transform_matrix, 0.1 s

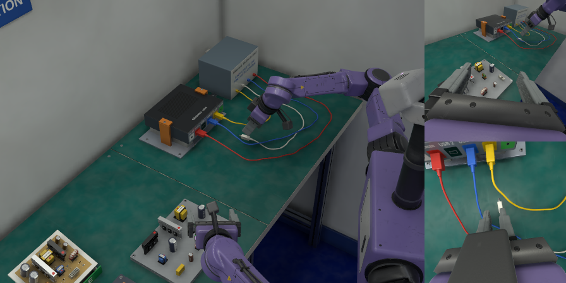R 485 -397 913, 44 -14 -89, -30 -95 0, 20. L 509 79 1020, 32 -87 -39, -95 -30 -11, 94. Base. Camera 293 967 2084, 17 -73 -67, -98 -21 -2
right matrix: 0.848 -0.300 0.437 0.485 -0.267 -0.954 -0.136 -0.397 0.458 -0.002 -0.889 0.913; gripper: 0.020
left matrix: 0.017 -0.949 0.316 0.509 -0.400 -0.296 -0.867 0.079 0.916 -0.111 -0.385 1.020; gripper: 0.094
base: 0.000 0.000 0.000

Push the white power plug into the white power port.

right matrix: 0.851 -0.299 0.431 0.483 -0.268 -0.954 -0.134 -0.397 0.451 -0.001 -0.893 0.910
left matrix: 0.018 -0.949 0.316 0.509 -0.401 -0.296 -0.867 0.079 0.916 -0.111 -0.385 1.020
